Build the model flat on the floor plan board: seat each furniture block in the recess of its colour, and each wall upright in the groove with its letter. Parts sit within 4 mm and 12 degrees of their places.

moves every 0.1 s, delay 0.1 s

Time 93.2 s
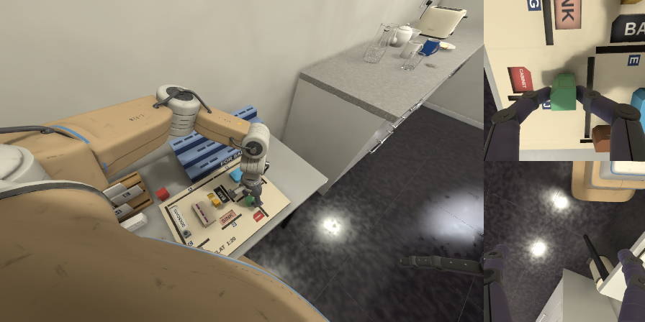C551 R596594257500600500412500548126t500426646i500574647e626507217 L505651326499600498438500579021t500518645i500480646e460556336 E529552

L499504499
hold
L499500500
hold
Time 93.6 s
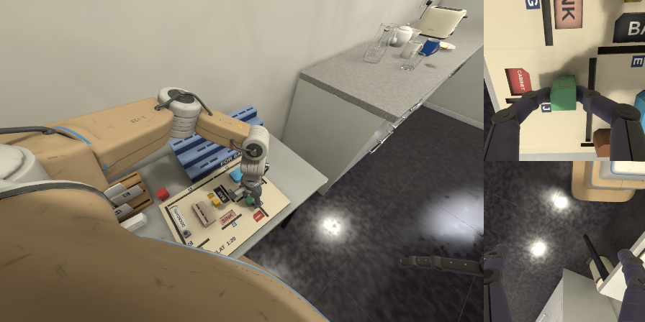C551 R596594257500600500412500548126t500426646i500574647e626507217 L506652326499600498438500579021t500518645i500480646e460557336 E529552

hold
Lt500480491i500532485
Lt500493498i500512497
Lt500501500i500499500
Lt500503500i500497500
Lt500504500i500495500
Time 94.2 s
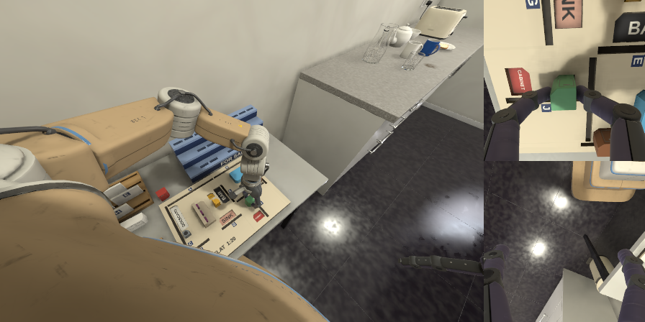C551 R596594258500600500412500548126t500426646i500574647e626507217 L506652326499600498438501579023t500519646i500479646e460557336 E529552

Lt500518500i500483500
Lt500520500i500481500
Lt500515500i500486500
Li500494500
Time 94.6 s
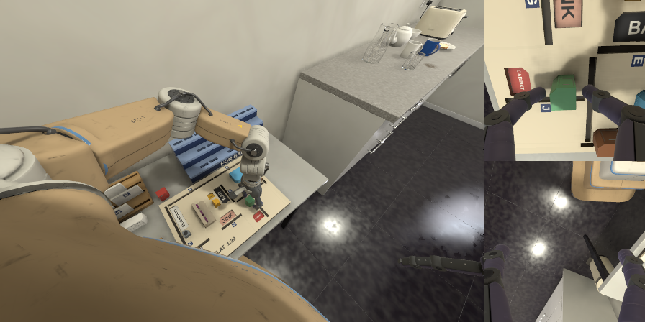C551 R596594257500600500412500548126t500426646i500574647e626507217 L506653326499600498438501579057t500537646i500463647e460557336 E529552

hold
L498498499
L498492499
L496485500500498500500
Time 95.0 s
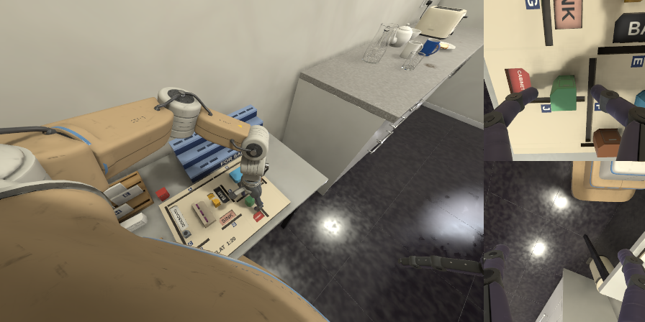C551 R596594257500600500412500548126t500426646i500574647e626507217 L505651326499600499438500579063t500540646i500460647e460557336 E529552

L489480501500494500500e491487507
L479478502500490500500e482479511
L466485503500484500500e471485511
L454492504500477500500
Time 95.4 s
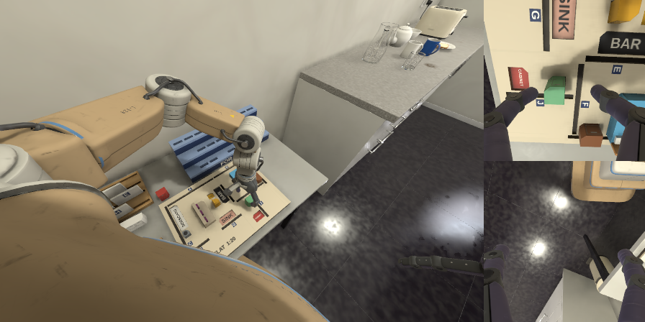C551 R596594257500600500412500548126t500426646i500574647e626507217 L499644327499600499430500571063t500540646i500460647e456551339 E529552

L445498506500472500500
L440499506500470500500
L438499506500469500500
L437499506500468500500
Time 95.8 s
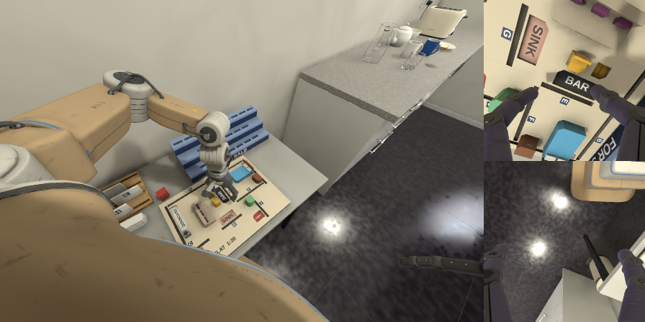C552 R596594257500600500412500548126t500426646i500574647e626507217 L476643329500600499407501537063t500540646i500460647e434550342 E529552

L437499506500468501500
L438499506500469501500e442491480
L439499506500469500500
L439499505501469500500
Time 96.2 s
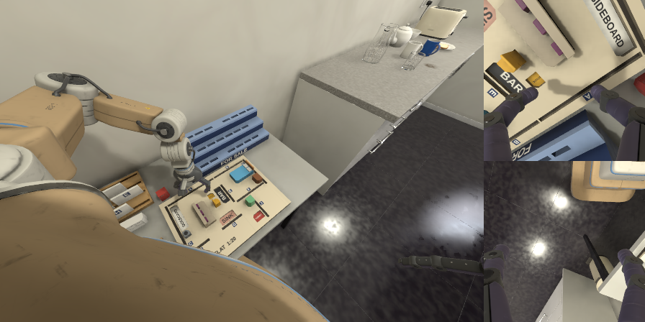C551 R596594257500600500412500548126t500426646i500574647e626507217 L447643333501600499401501485063t500540646i500460647e400547332 E529552

L440499505501469501500
L441499506500470501500
L450502505500475501500
L462506503500480500500
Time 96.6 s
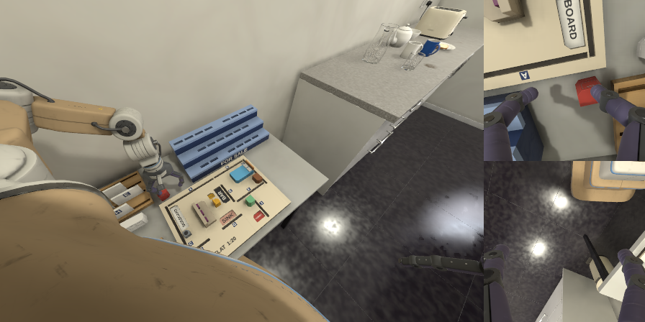C551 R596594258500600500412500548126t500426646i500574647e627507217 L425644335500600500414500448063t500540646i500460647e385543321 E529552

L475508502500487500500
L486507501501493500500
L494504500501497501500
hold
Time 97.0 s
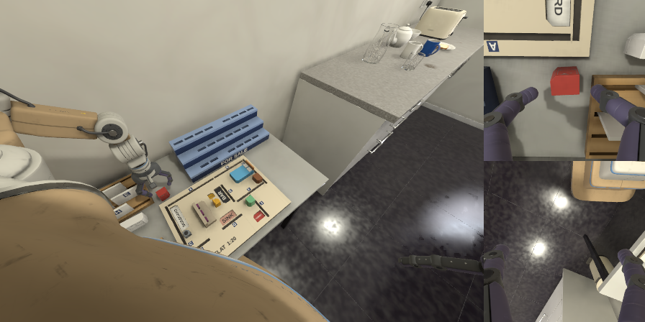C551 R596594258500600500412500548126t500426646i500574647e627507217 L415647336500600500425500434063t500540646i500460647e380542314 E529552

hold
L501498498500500500500
L501499498t500495500i500505500
L501504499
L501510499i500505500
